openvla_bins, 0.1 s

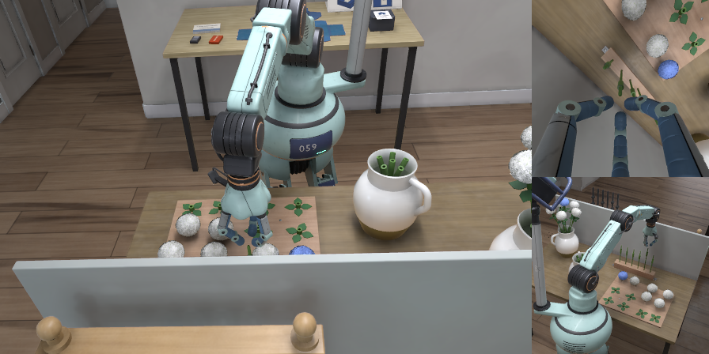R -33 123 904, 5 78 62, 96 -22 20, 17, tips 0 -19 144, 13 8 144, -13 8 144. Base. Camera 930, -6 -78 -63

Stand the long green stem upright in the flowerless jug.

128 128 129 128 128 128 55 128 128 128 128 128 128 128 128 128 128 128 128
